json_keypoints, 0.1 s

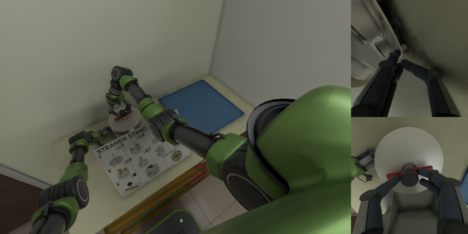R 733 -90 179, 0 -2 -100, 5 -100 2, 40, tips 0 -29 145, 12 28 146, -12 28 146. L 782 21 22, 41 -77 -48, 31 62 -72, 0, tips 0 -9 135, 12 -28 158, -12 -12 156. Base. Head -33 51. Camera 97 -41 838, 52 -34 -78, -54 -84 0
{"right": {"points": [733.3, -87.5, 298.8, 731.8, -59.3, 178.3, 734.7, -119.7, 179.4], "thumb": [0.0, -29.3, 145.1], "index": [11.5, 28.2, 146.2], "middle": [-11.5, 28.2, 146.3]}, "left": {"points": [732.6, 114.1, 79.9, 784.9, 27.5, 14.6, 778.6, 15.1, 29.0], "thumb": [0.0, -8.6, 135.3], "index": [11.5, -27.8, 157.8], "middle": [-11.5, -12.2, 156.0]}, "base": [0.0, 0.0, 0.000], "head": [-0.576, 0.898]}

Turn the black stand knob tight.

{"right": {"points": [732.9, -87.7, 299.7, 719.2, -60.1, 179.6, 747.2, -115.5, 179.7], "thumb": [0.0, -29.9, 145.1], "index": [11.5, 29.0, 146.2], "middle": [-11.5, 28.4, 146.3]}, "left": {"points": [730.7, 112.9, 74.9, 782.7, 27.3, 8.1, 776.4, 14.7, 22.3], "thumb": [0.0, -10.6, 133.9], "index": [11.5, -10.3, 155.5], "middle": [-11.5, -10.3, 155.5]}, "base": [0.0, -0.1, 0.000], "head": [-0.579, 0.898]}
